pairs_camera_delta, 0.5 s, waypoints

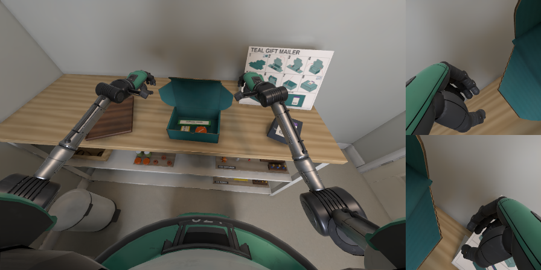R 177 -211 623, -10 6 99, -10 -99 5, 26, tips 15 26 125, 21 67 125, 4 67 125, -13 67 121, -28 70 109. L -240 -224 638, 15 7 99, -17 98 -5, 26, tips 15 -26 125, 21 -67 125, 4 -68 125, -13 -68 122, -27 -70 109. Base. Head 2 50. Camera 560, 0 -60 -80

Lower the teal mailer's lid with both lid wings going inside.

R: position x=-20 y=+10 z=-9 rotation rx=+1.1 ry=+2.4 rz=+3.2 grip=+18 thumb thumb_x=+0 thumb_y=-12 thumb_z=+0 index index_x=+0 index_y=+12 index_z=+0 middle middle_x=+0 middle_y=+12 middle_z=+0 ring ring_x=+0 ring_y=+12 ring_z=+0 little little_x=+1 little_y=+10 little_z=+0 | L: position x=+24 y=-9 z=+5 rotation rx=+1.0 ry=+2.1 rz=+2.8 grip=+18 thumb thumb_x=+0 thumb_y=+12 thumb_z=+0 index index_x=+0 index_y=-12 index_z=+0 middle middle_x=+0 middle_y=-11 middle_z=+0 ring ring_x=+0 ring_y=-11 ring_z=+0 little little_x=+0 little_y=-11 little_z=+0 | base forward=+0 left=+0 turn_left=+0.0
